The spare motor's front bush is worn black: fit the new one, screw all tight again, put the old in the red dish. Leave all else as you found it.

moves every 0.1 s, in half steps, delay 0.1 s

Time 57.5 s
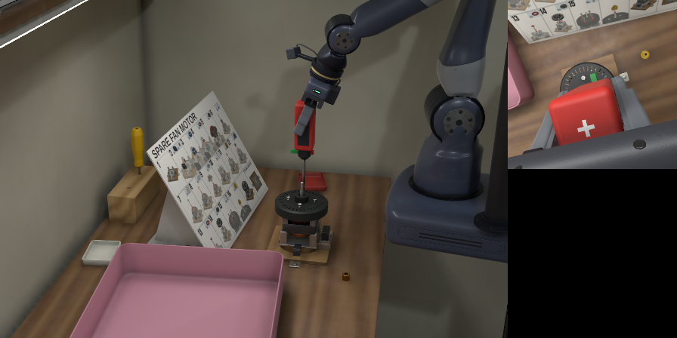C524 R525665654465593508522500598042e614561647

hold
hold
hold
hold
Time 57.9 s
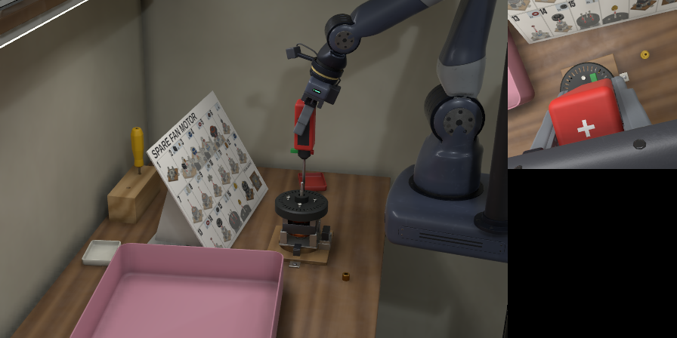C524 R525665654465593508522500598042e614561647

hold
hold
hold
hold
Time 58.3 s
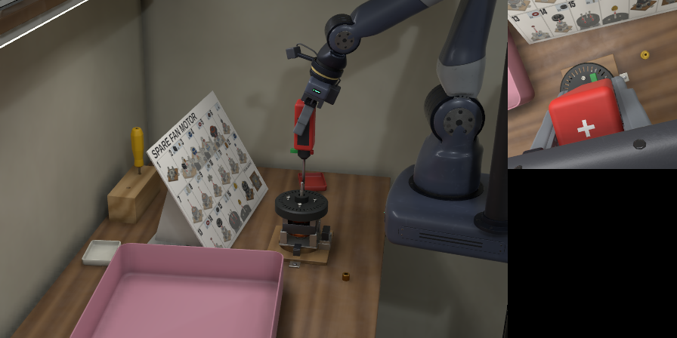C524 R524665654464593508522500598042e614561647

hold
hold
hold
hold
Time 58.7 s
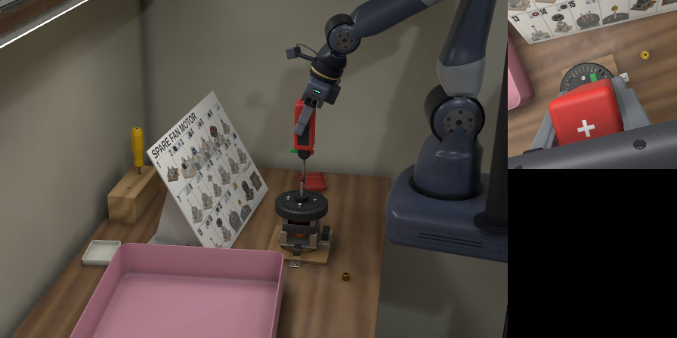C524 R525665654465593508522500598042e614561647

hold
hold
R502516501
R504502500
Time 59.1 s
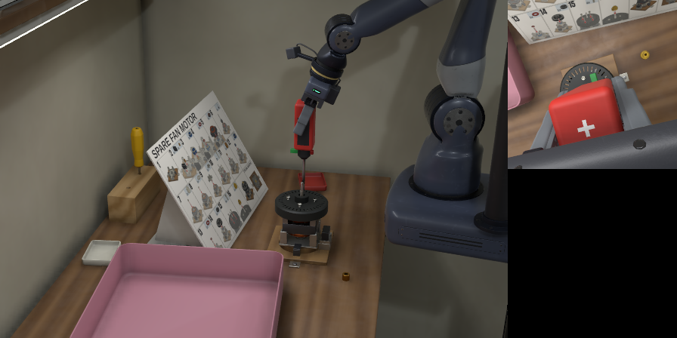C524 R524665654464593508522500598042e614561647

R504488502
R502476501
R500466500
R502454501
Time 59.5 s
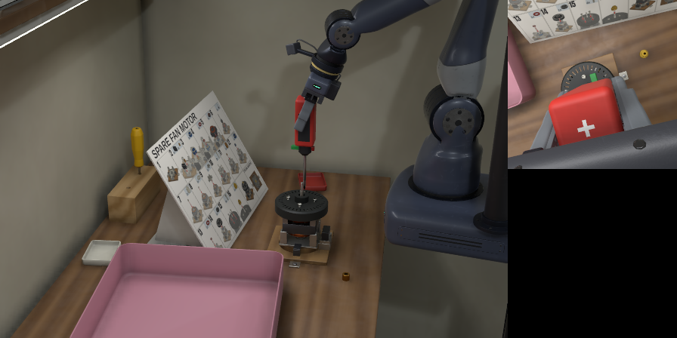C524 R525661654465593508522500598042e618561647

R503442499500502500500
R507440495500508500500
R511450488499512502500
R519476476499514502500
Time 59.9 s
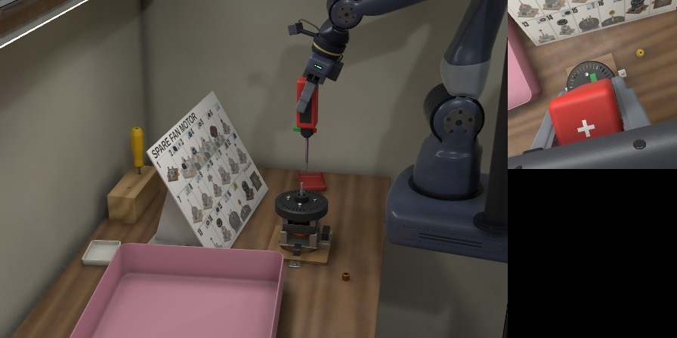C524 R526649653465593509527500596042e625562647

R529502463500518500500
R539528453501524498500
R542542447500528500500
R545548445498532499500
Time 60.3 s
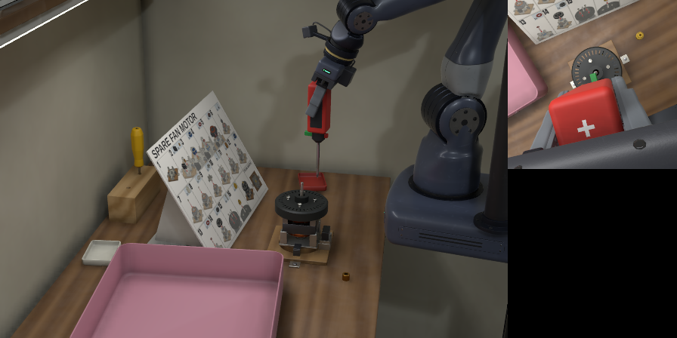C524 R534654643467593516543499590042e628563652

R544552446498532499500
R538560454498530499500
R530568464498528499500
R519576476498524499500
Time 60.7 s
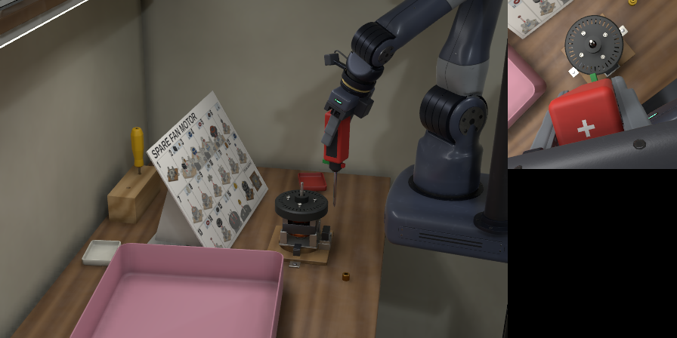C524 R542669632472593523563500578042e618561653

R511586488500518500500
R504588497
R500584500
R502570501
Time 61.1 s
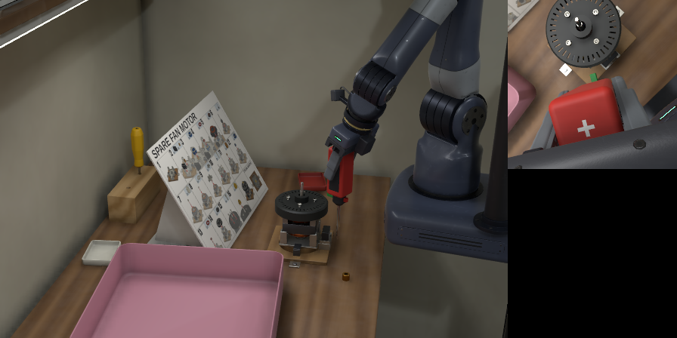C524 R543686631474593525567500574042e599561642

R501550503
R493524510
R484504517
R481498519
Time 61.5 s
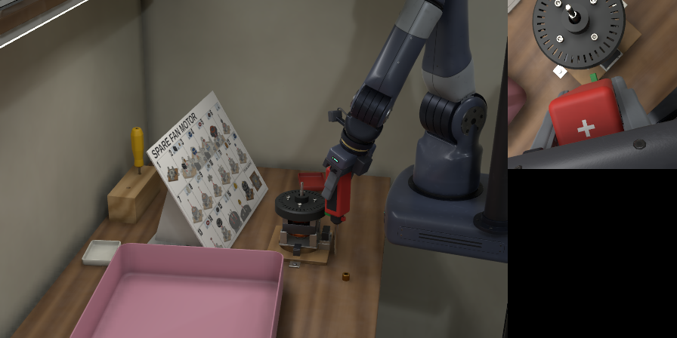C524 R541693633474593524567500574042e590562638

R483498518
R490496510
R497496505501500503500
hold
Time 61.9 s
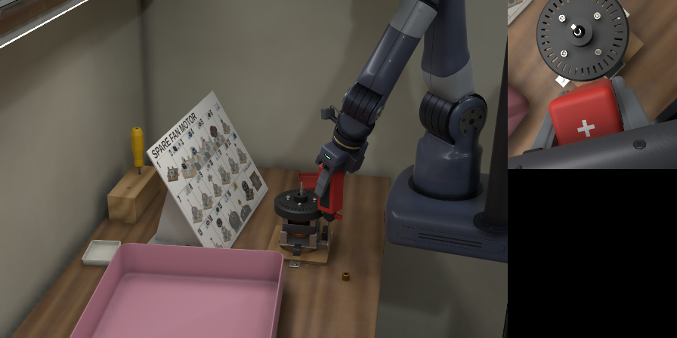C524 R539693635474593524567500574042e589563638

hold
R507494495
R513484489
R511460492
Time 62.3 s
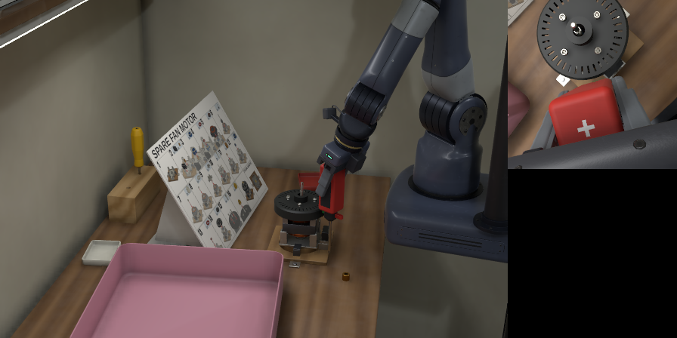C524 R541691634473593525567500574042e592562639

R505436498
R502412501498500499500
R502398501
R502390501
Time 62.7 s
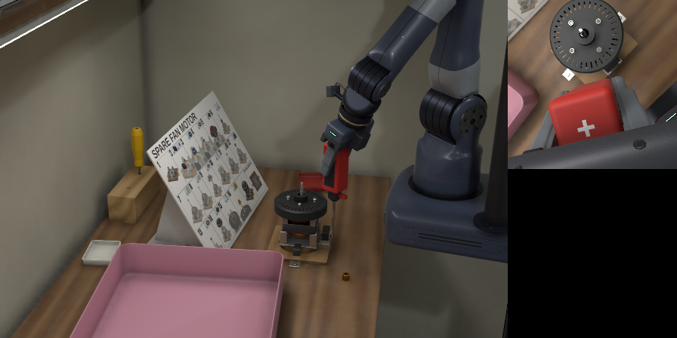C524 R541674633473593524567500574042e610561649

R499388502500496500500
R487398511502490501500
R470408523503484504500
R445426539505482507500
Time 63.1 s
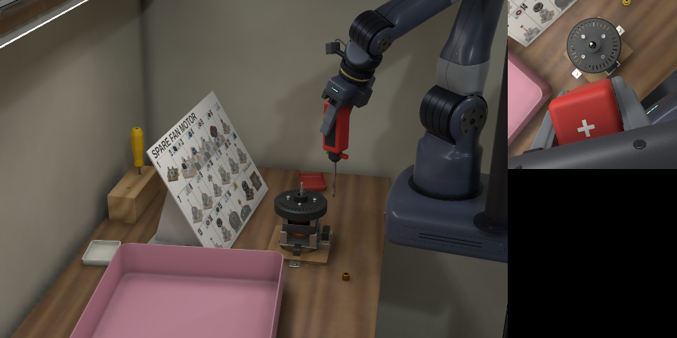C524 R538652635471593523562500579042e625563656

R424444553508482511500
R414456561510482512500
R410460563509480514500
R411462561508480515500
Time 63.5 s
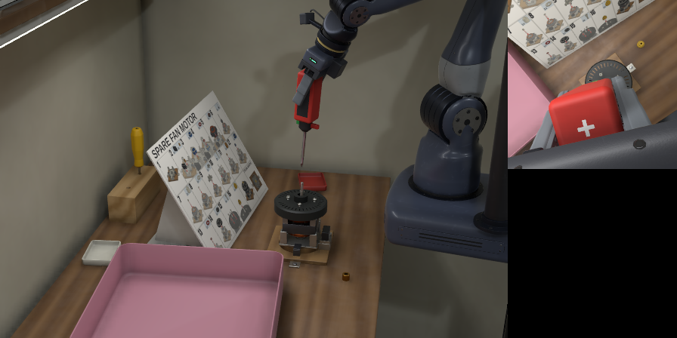C524 R518641649459588522548500588042e622562650

R411462561509480516500
R411462561508482515500
R411460561508482515500
R411462561506480514500
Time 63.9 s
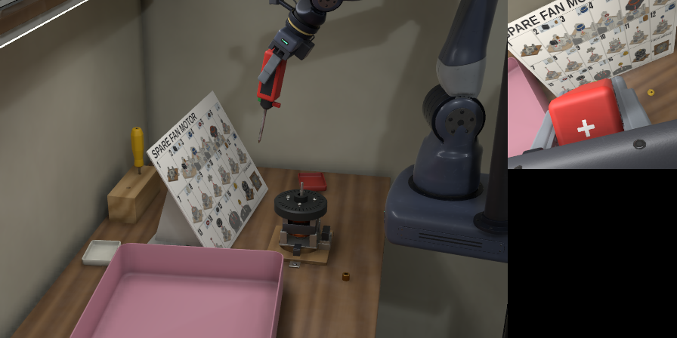C524 R499633662447582520536500593042e613561647

R412462560505480516500
R407464559505480516500
R406466557505482516500
R405478551504490514500
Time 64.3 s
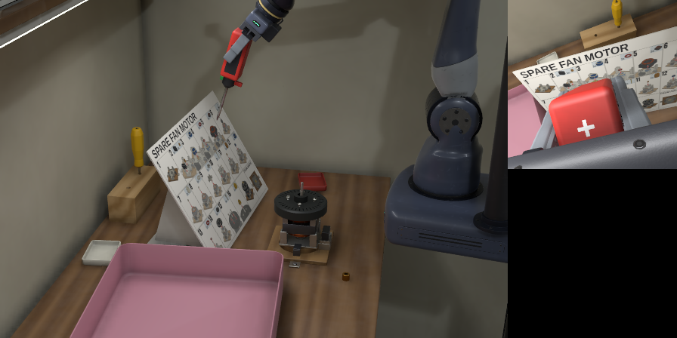C524 R482627673437576515523500597042e600561649

R400488547502496508500
R396504538
R395516531500500500500
R399530524
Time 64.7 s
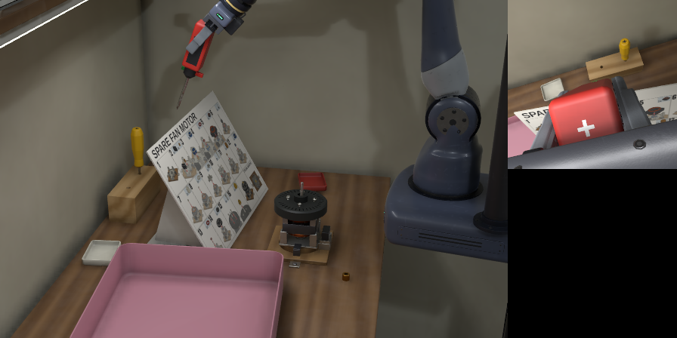C524 R459627682435575514521500598042e579565654

R405542522499500497500
R418560518497500489500
R432578514494500481500
R448592509494500477500
